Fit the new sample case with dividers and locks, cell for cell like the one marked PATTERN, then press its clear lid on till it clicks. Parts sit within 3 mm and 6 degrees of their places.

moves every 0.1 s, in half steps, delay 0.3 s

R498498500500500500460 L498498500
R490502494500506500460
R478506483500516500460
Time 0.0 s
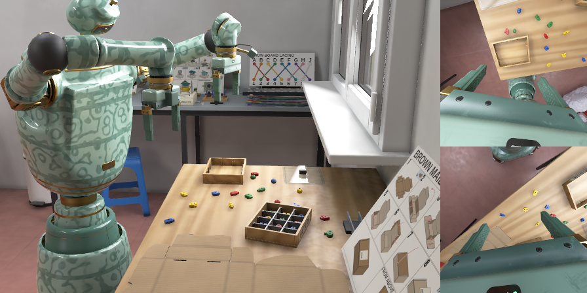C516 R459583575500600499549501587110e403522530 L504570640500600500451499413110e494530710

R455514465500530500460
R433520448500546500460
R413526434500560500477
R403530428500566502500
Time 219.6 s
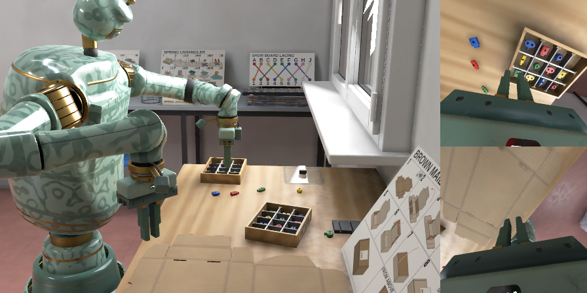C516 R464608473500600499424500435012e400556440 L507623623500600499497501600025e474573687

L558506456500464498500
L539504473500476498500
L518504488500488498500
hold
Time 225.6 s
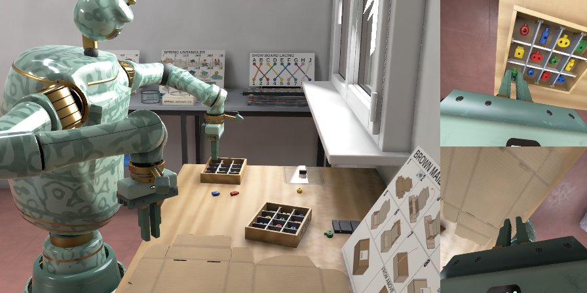C516 R465608473500600500424500434012e400556440 L493629660499600500485500401012e444560711

L498512498
hold
hold
L500500502500498500510
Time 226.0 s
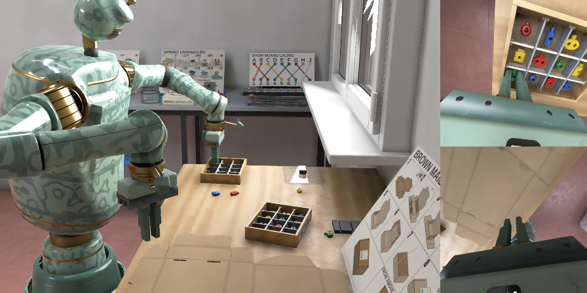C516 R465608473500600500424500434012e400556440 L493635660499600500485500401012e445562710

L500500502500498500503
hold
hold
hold
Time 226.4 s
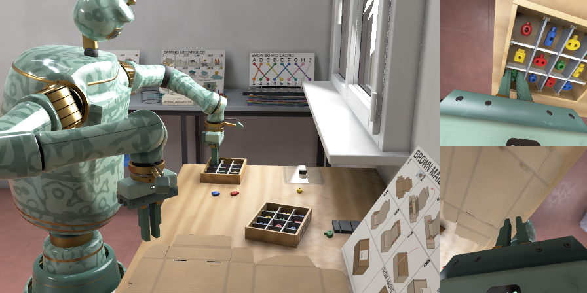C516 R465608473500600500424500435012e400556440 L493635660500600500486500401018e445562710

hold
L500480500
L502460498
L509438496
L525430492500500498500
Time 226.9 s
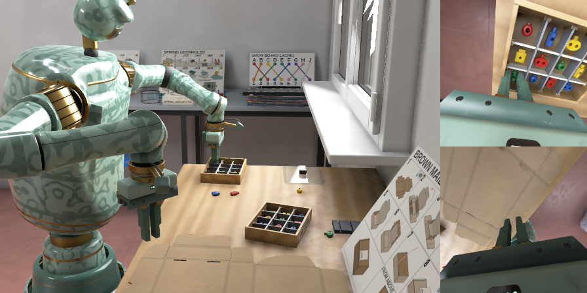C516 R465608473500600500424500435012e400556440 L493635660499600500486500401015e445562710

L565454479498500492500
L605488466499498488526
L626504461499496488500
L628506460499496486500e583514442
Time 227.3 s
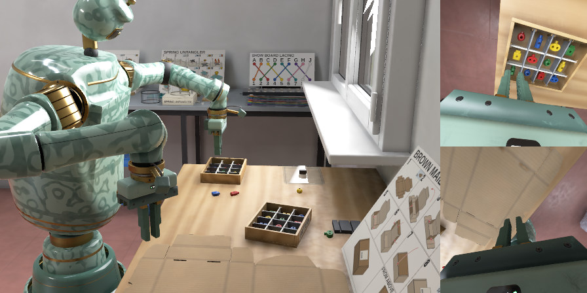C516 R464608473500600499424500434012e400556440 L497623659501600500486500401015e445559710

L626506459498496484500e576512439
L626506459498496484500e573514432
L630508458498498484500e571518424
L628508460498498484500e565516417
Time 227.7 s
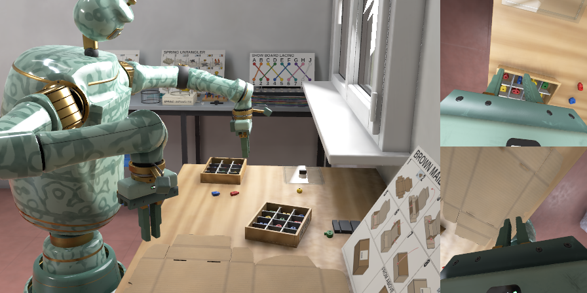C516 R465608473500600499424500434012e400556440 L523623651510600499488500401041e462562701

L619506463499498486500
L605504466499496486500
L580506474499498488500
L554504484500498490500
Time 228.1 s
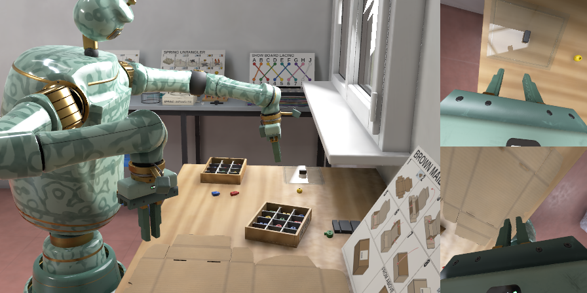C516 R465608473500600499424500434012e400556440 L550625643519598498490500400041e477565685

L527502494
hold
hold
hold
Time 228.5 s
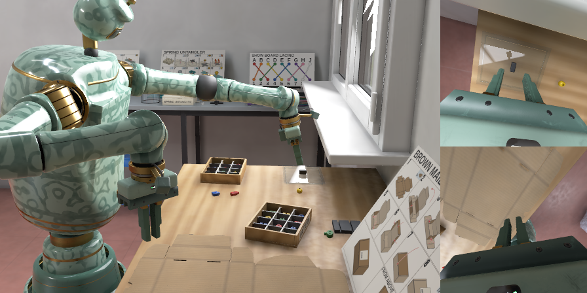C516 R465608473500600499424500434012e400555440 L565626639525597498492500400041e486567670

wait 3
L502508502500500500488
L507520503
L509530502
L508534500
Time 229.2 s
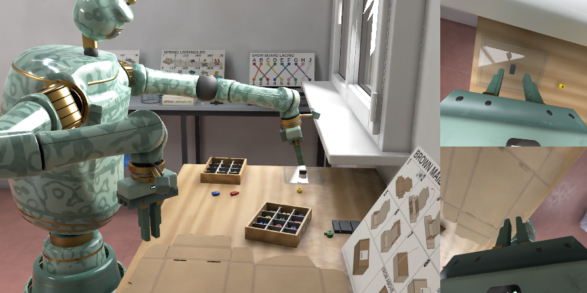C516 R465608473500600500424500435012e400555440 L566626639526597498492500400041e486567669

L506530501
L506522499
L504514499
hold
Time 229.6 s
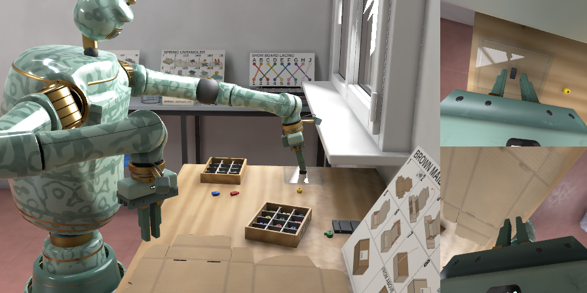C516 R465608473500600500424500435012e400555440 L567632639526597498492500400029e487570666

hold
L498498500500502500472
hold
L498498500500500500500
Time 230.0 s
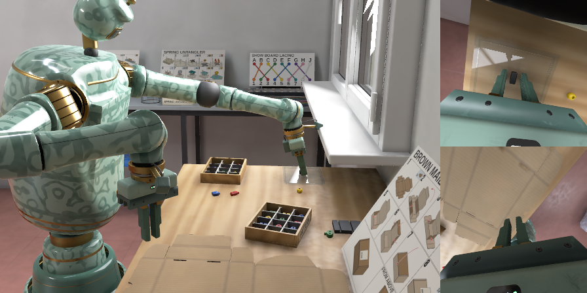C516 R465608473500600500424500434012e400555440 L568635639526597498492500400029e487571664

hold
hold
L500498500
hold
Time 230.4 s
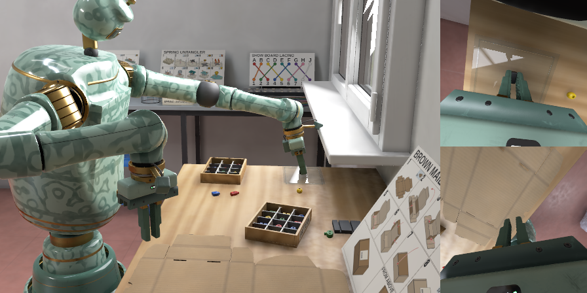C516 R465608473500600500424500435012e400555440 L568635639526597498492500400011e487571664

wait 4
L498496500
hold
hold
L500498500
hold
L498490500
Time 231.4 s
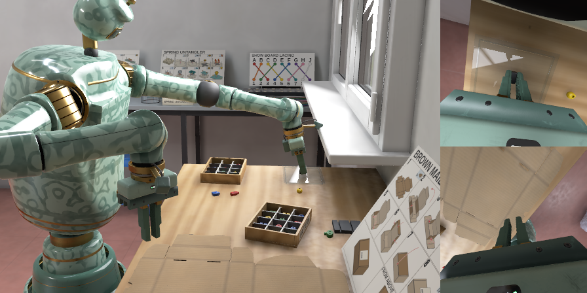C516 R465608473500600500424500434012e400555440 L568635639526597498491500400011e487571664

L492476500
L486454501
L480434502
L462436505
L428456506498502500500e468474575
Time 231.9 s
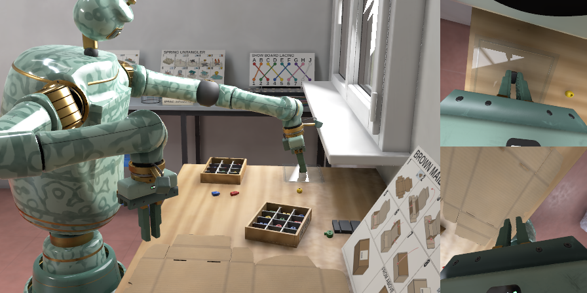C516 R465608473500600500424500434012e400555440 L568633639526597498492500400011e487570666

L400478511500504500500
L384494512500504502500
L377504510499504504500
L377508510499504504500
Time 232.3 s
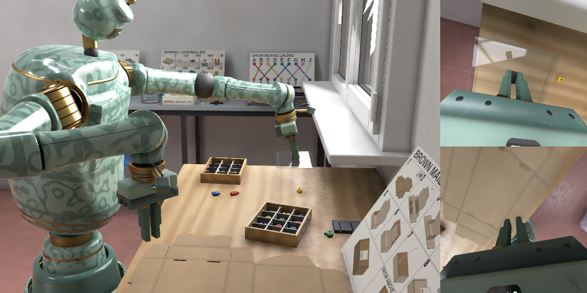C516 R465608473500600500424500435012e400555440 L559621640527596498491500400011e482565677

L376506512500504502500
L376506512500504502500
L383506508498504502500
L395506508
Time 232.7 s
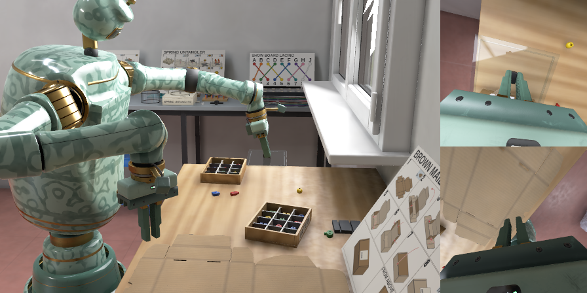C516 R465608473500600500424500435012e400555440 L535621641526596497488500401011e470563694

L413506507500502502500
L440508506500502502500
L464506502
hold
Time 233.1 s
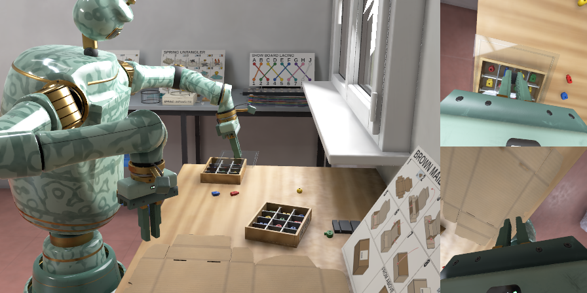C516 R465608473500600500424500435012e400555440 L511622643526596496486500401011e456562704

L496500501
hold
hold
hold
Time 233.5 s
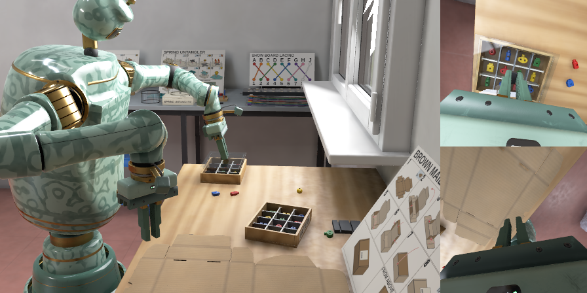C516 R465608473500600500424500435012e400555440 L502623643526597496485500401011e452562707

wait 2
L498502500502502502500
L498506502505502503500
L498508502507500505500
L498508502
L498508500502500502500
L498506500
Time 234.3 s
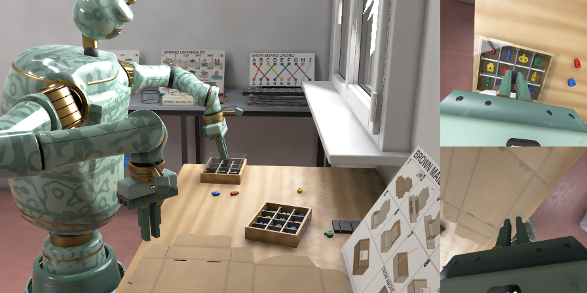C516 R465608473500600500424500434012e400555440 L502624644524597497484501401011e452562707

L500504500
L502500498
L501500496
L501498496
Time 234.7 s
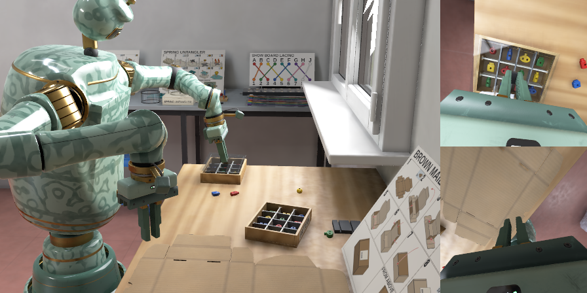C516 R465608473500600499424500434012e400555440 L502626644523597500484504401011e454563706

L502500498
L502500498497500497500
L500502500495500495500
L498504500495500495500
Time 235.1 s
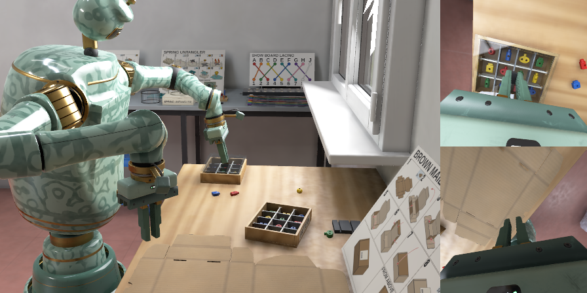C516 R465608473500600500424500435012e400555440 L502626643523597500484504401011e454563705

L498504500495500495500
L498502500
hold
hold
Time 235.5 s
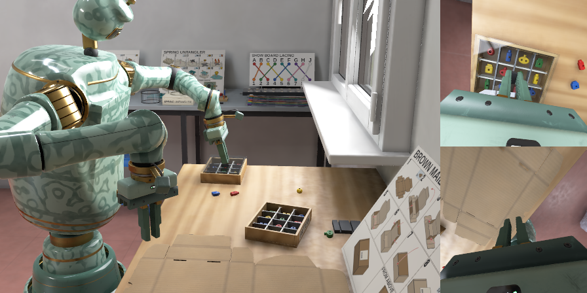C516 R465608473500600500424500434012e400555440 L502627643525597498484502401011e453563706

hold
hold
hold
hold
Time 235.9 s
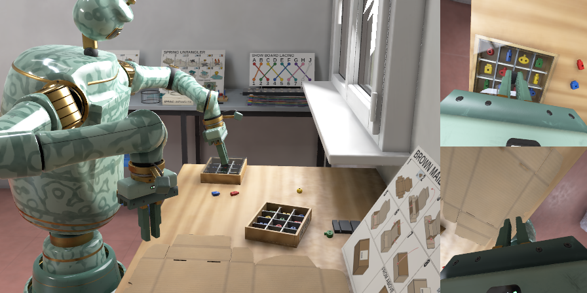C516 R465608473500600500424500435012e400555440 L502627643527596496484500401011e452563707

hold
hold
L500502500
L500506500
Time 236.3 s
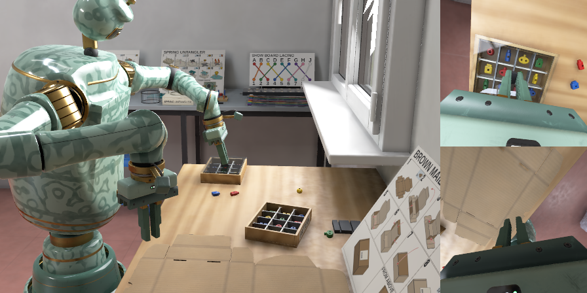C516 R465608473500600500424500434012e400555440 L502627643527596496484500401011e452563707

L498508500
L498508500
L498512500
L498516500
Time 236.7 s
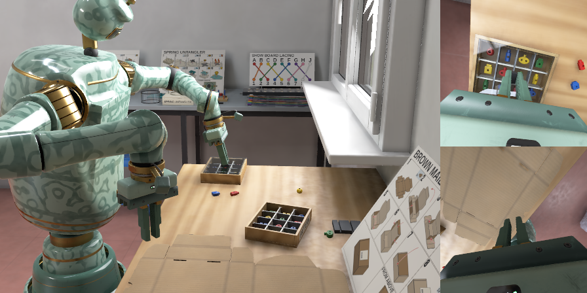C516 R465608473500600500424500434012e400555440 L502628643526596496484500401011e452564707

L498518500
L498522500
hold
hold
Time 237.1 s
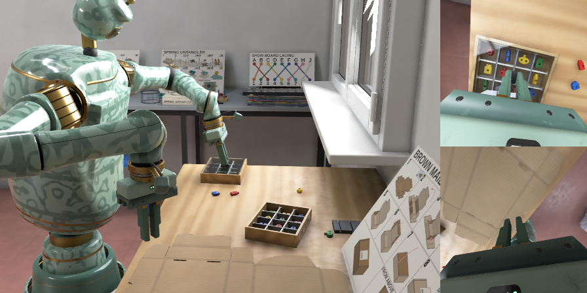C516 R464608473500600500424500434012e400555440 L502628643527596496484500401011e452564707

hold
L498526500
L498528500
L498528500
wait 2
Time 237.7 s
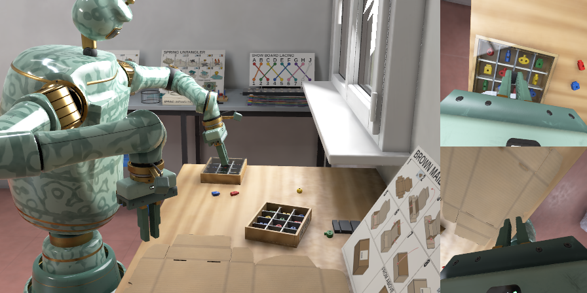C516 R464608473500600500424500434012e400555440 L502628643528596496484501401011e452564707

L498516500
L498508500
L498502500
L498500500
hold
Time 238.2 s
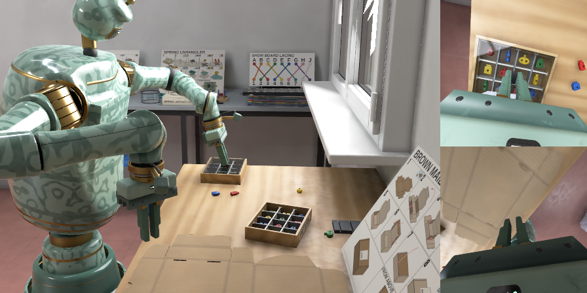C516 R464608473500600500424500435012e400555440 L502628643528596496484501401011e451564707

L498500500500500502521
L498498500
hold
L500498500500500502500
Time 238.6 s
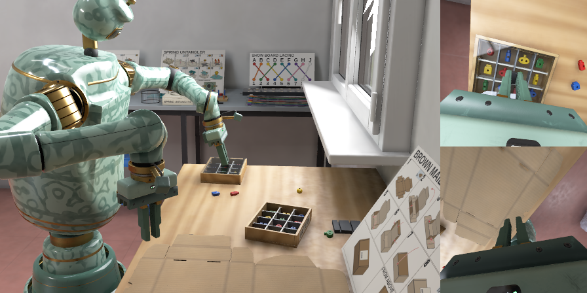C516 R465608473500600500424500435012e400555440 L502628643527596496484500401011e452564707

hold
hold
hold
hold
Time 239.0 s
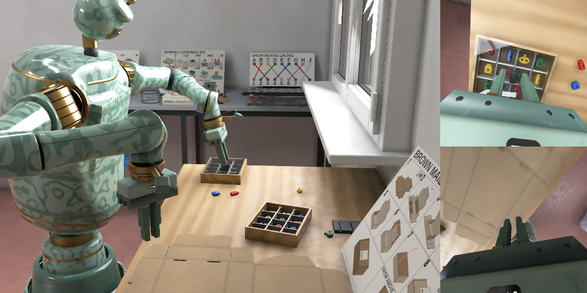C516 R465608473500600500424500435012e400555440 L502628643526596496484500401032e452564707

hold
hold
hold
hold
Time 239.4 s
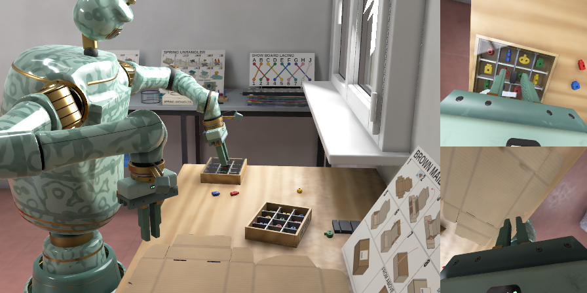C516 R465608473500600500424500434012e400555440 L502628643526596496484500401032e452564707

hold
L498498500
L494482501
L486462503
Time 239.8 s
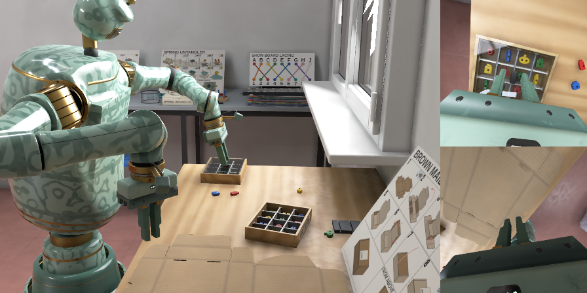C516 R465608473500600500424500434012e400555440 L502628643526596496484500401032e452564707

L466438506502500508500
L443422511504500518500
L422420516504500526500
L412430518505500532500
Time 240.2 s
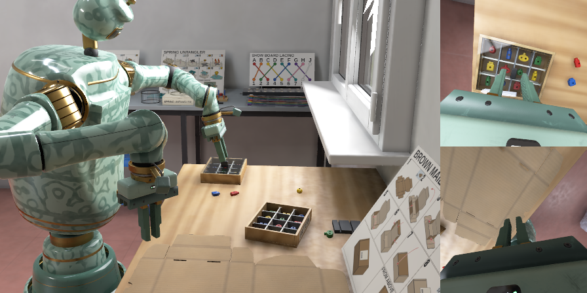C516 R465608473500600500424500434012e400555440 L500622644526597496484500401032e451562708

L424448515505500530500
L449466510503500522500
L474482504503500514500
L490494502
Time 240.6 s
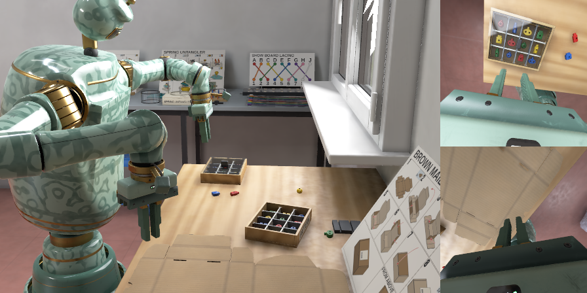C516 R464608473500600500424500435012e400555440 L484607647508600499484500401032e446555710

hold
hold
hold
hold
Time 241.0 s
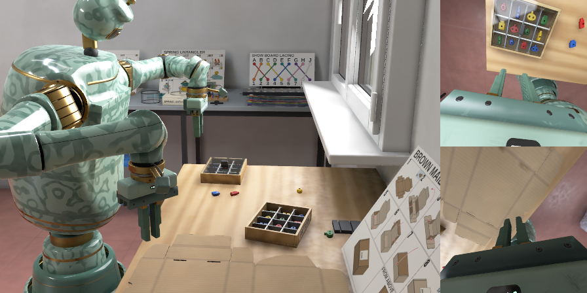C516 R465608473500600500424500434012e400555440 L479603647500600500484500401032e445553711

hold
hold
hold
hold
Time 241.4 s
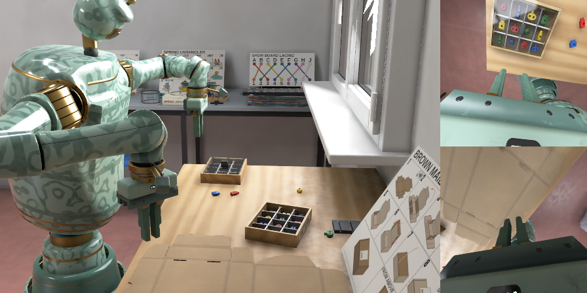C516 R465608473500600500424500434012e400555440 L479604647500600500484500401032e446553711

hold
hold
hold
hold
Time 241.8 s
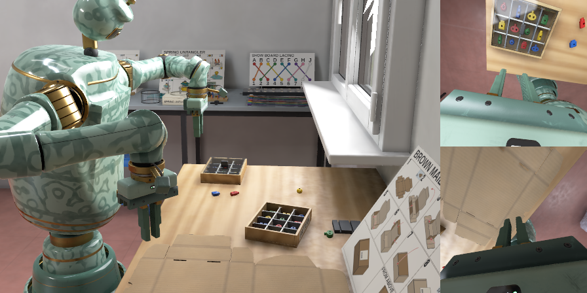C516 R465608473500600500424500434012e400555440 L479604647500600500484500401032e446553711

done
